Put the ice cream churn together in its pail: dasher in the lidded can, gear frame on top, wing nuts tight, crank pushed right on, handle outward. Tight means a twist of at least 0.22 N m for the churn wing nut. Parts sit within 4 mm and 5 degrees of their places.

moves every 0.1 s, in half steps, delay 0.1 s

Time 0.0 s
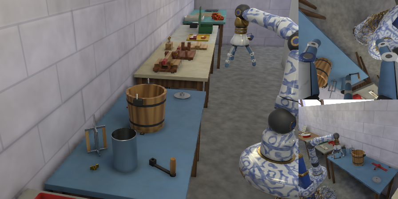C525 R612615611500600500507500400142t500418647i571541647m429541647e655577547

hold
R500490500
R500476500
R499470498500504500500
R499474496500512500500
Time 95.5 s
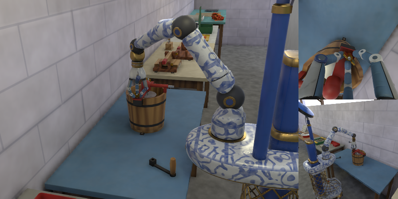C525 R481652596496600496411498545028t500479646i521512646m482509646e533558541

Rt500491500i504503500
Rt500499500m497502500
Rt500503500
R496496510501500497500m499501500
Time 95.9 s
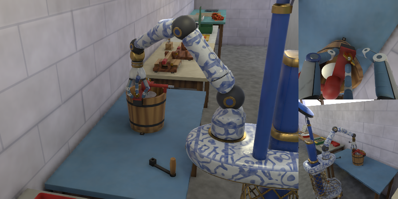C525 R481652596496600496411498545048t500466646i528516646m473515646e533558541

R484492526504500494500
R475492512506500493500t500501500
R474496472
R466498458
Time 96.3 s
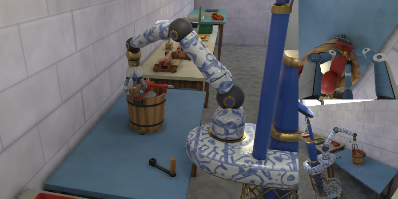C525 R477651598500600499411500545048t500468646i527516646m473516646e530561542

R452498478e471520492
R450500514
R464502540
R493502552
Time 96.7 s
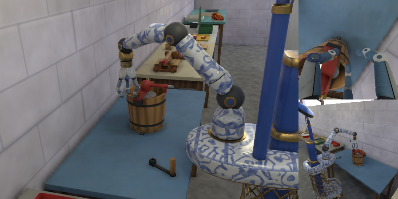C525 R469651595500600499411501545049t500466647i527516646m473516646e525564540

R521500552t500503499
R543500532t500503499
R557500507500500500500t500502500
R549500478t500499501
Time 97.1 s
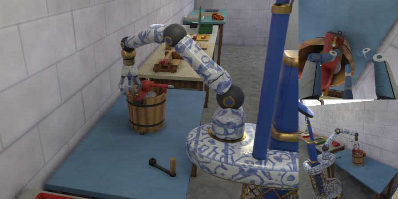C525 R473651604500600499411500545045t500471645i527516646m473516646e524567546

R531500453
R504500447t500496501
R474500452t500496501
R452500472t500496501
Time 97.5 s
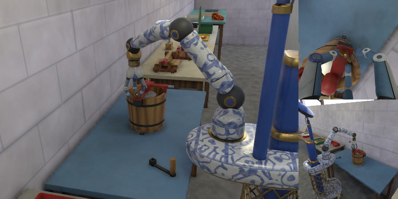C525 R478651597500600499411500545046t500470646i527516646m473516646e530560540

R444502501
R455500529
R477500550
R505500554t500504499
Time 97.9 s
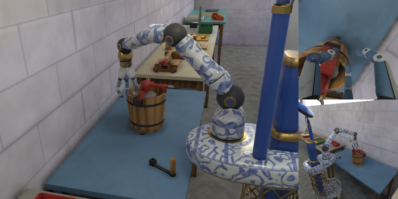C525 R468651597501600499411501545050t500464648i527516646m473516646e524565541

R531502546
R550500523t500504499
R557500492
R544500465
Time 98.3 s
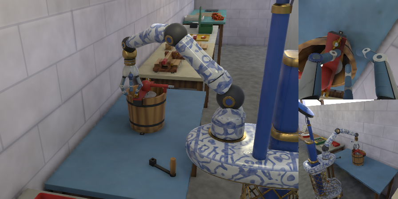C525 R474651604500600499411500545045t500471646i527516646m473516646e525566546

R518500448t500497501
R488500449t500496501e502488467
R462500459t500496501e482506477
R448500484
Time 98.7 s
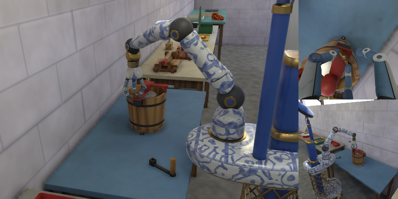C525 R478651596500600499411500545047t500469646i527516646m473516646e530560540

R448500515
R464502540
R489502554t500503499
R518500551t500504499
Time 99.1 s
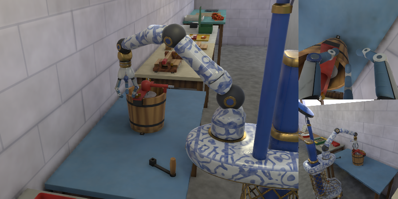C525 R468651598501600499411501545050t500465647i527516646m473516646e523566542

R543500537t500504499
R554500511
R553500481
R534498456
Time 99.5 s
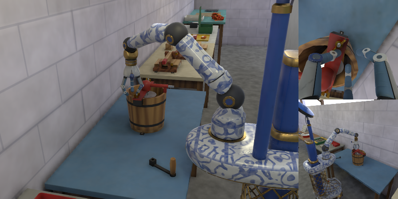C525 R474652604500600499411500545046t500471646i527516646m473516646e526565545

R506498444t500497501
R476500451t500497501
R454500471t500497501
R446502500
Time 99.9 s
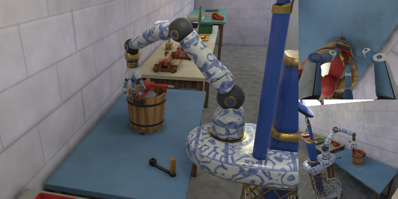C525 R475651594500600499411500545048t500467647i527516646m473516646e529560539

R453502528
R474500547
R503500555t500503499
R530500544t500504499
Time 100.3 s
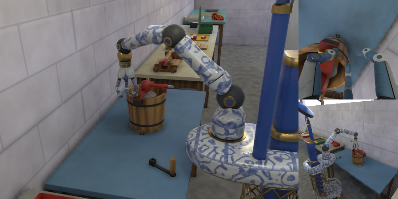C525 R468652598501600499411501545050t500465648i527516646m473516646e523567543

R551500525
R556500495
R547500466
R519500449
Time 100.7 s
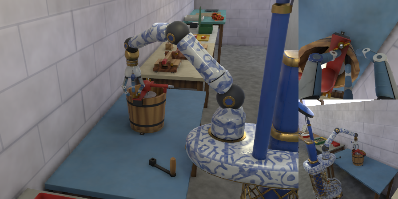C525 R476652603500600499411500545046t500471646i527516646m473516646e527564545

R487498447t500497500e501490465
R465500462
R459500489t500498500
R460500507
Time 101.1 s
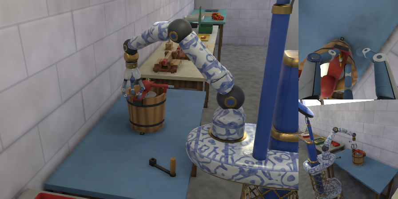C525 R474652594500600499411500545049t500466647i527516646m473516646e528561539

R464500512
R468502513t500510499
R472502516t500515498
R477502513t500521497
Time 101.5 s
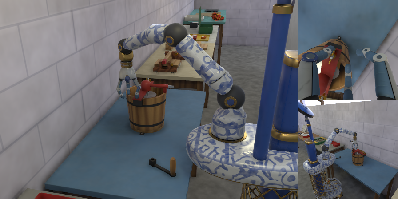C525 R469651596501600498411502545058t500452648i527516646m473516646e524565541

R480502515t500526496
Rt500531494
Rt500535493
Rt500538491
